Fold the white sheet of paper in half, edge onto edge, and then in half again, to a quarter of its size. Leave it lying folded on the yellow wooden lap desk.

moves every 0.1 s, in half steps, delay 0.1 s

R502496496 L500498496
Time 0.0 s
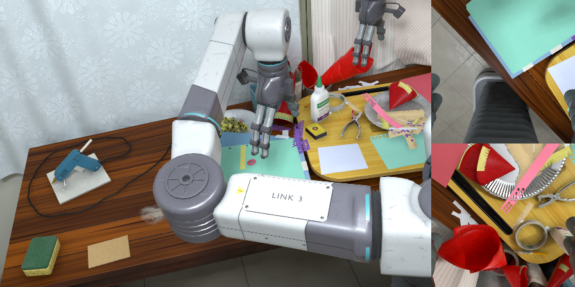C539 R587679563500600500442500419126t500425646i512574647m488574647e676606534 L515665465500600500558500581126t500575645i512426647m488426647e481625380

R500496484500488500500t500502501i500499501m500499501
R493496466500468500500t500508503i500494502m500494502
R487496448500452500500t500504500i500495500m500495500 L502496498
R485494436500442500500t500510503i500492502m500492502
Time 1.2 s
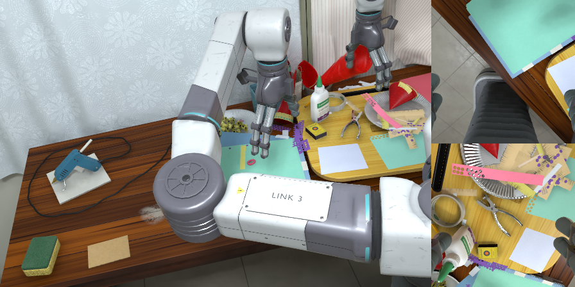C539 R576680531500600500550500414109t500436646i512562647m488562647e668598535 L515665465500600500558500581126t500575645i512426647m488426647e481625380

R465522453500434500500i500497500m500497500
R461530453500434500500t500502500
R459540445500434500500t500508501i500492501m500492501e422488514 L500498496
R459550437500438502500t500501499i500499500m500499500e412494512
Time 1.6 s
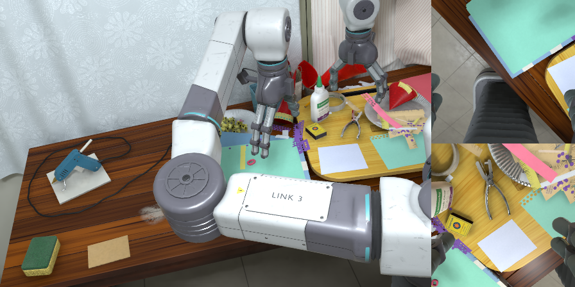C539 R568686521501600500586499448103t500439646i512559646m488559646e655591536 L515665465500600500558500581126t500575645i512426647m488426647e481625380

R463558431500442502500t500503500i500497500m500497500
R465560431500446502500t500498500i500503500m500503500
R471554439500456500500t500498500
R477540452500468502500
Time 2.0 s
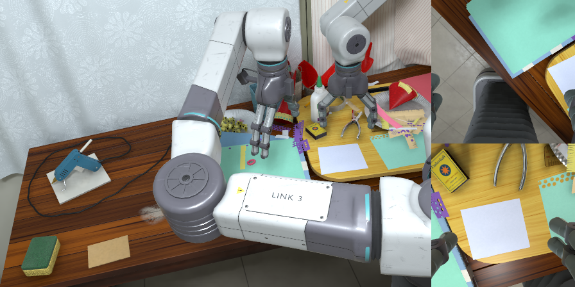C539 R560699507501600500599499489099t500441646i512557647m488557647e635590538 L515665465500600500558500581126t500575645i512426647m488426647e481625380

R487524470498480502500
R498508486
hold
hold
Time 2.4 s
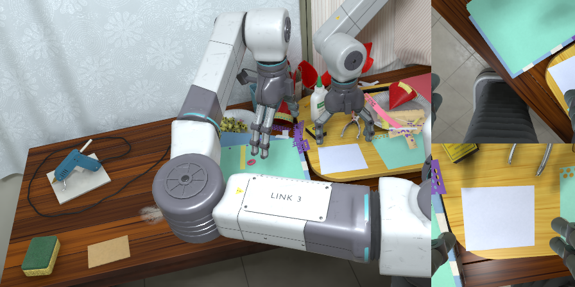C539 R557704502500600500600500501101t500440646i512558647m488558647e625591537 L515665465500600500558500581126t500575645i512426647m488426647e481625380

hold
hold
R500496498
R500494498
hold
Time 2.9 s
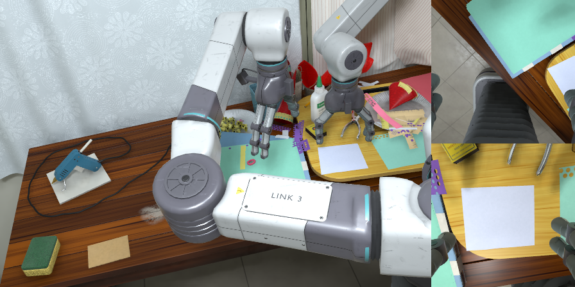C539 R557704502500600500600500501101t500440646i512558647m488558647e626591537 L515665465500600500558500581126t500575645i512426647m488426647e481625380

hold
hold
R498512494502502500500e486524506
R494526492e482536512
